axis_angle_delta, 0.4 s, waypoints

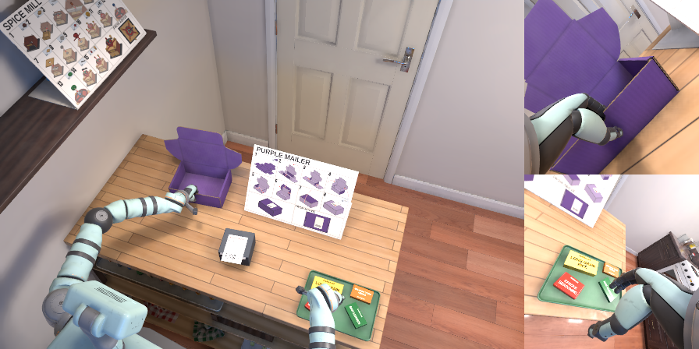R 466 -456 1065, -19 8 -98, 90 -39 -21, 65, tips 12 0 104, 17 78 105, 3 79 105. L 715 233 935, 22 5 -97, -95 -20 -22, 0, tips 13 -34 104, 17 -44 105, 3 -44 106. Base. Camera -77 -545 2446, 54 30 -79, 46 -89 -3

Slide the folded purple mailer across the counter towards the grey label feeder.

right position: -0.1 0.0 0.0; gripper: 6.6; thumb: 0.0 0.0 0.0; index: 0.0 0.0 0.0; middle: 0.0 0.0 0.0
left position: -14.8 -4.2 0.0; rotation: -0.08 0.66 -0.75 3.0; gripper: 0.0; thumb: 0.2 -1.9 -0.8; index: -0.1 1.0 -0.5; middle: 0.1 0.9 -0.5
base: 0.0 0.0 0.0
